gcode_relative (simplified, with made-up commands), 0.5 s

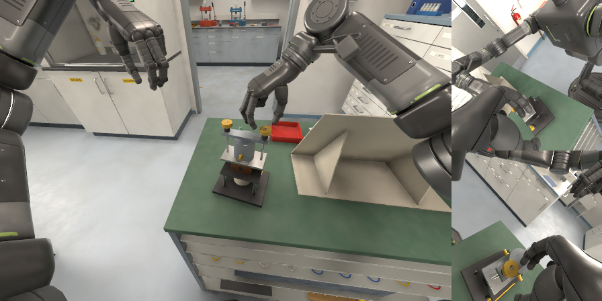R 491 55 238, 0 0 -100, -43 90 0, 43, tips 10 13 124, 24 71 125, 6 71 126, -10 40 66, -21 39 60. L 413 299 347, 0 0 -100, 22 98 0, 42, tips 15 -18 124, 23 -75 125, 6 -75 125, -10 -40 66, -21 -39 59. Base. Head 18 37. Camera 118 27 463, 71 24 -66, 30 -95 -2

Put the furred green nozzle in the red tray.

T1 G91 G1 X0.5 Y0.6 Z0.2 A0.1 B-0.2 C18.3 S33.0
T1 M100 (thumb) 1.1 2.1 -0.2
T2 G91 G1 X-0.4 Y0.4 Z0.0 A0.0 B0.0 C0.0 S41.8
M100 (base) 0.0 0.4 0.1
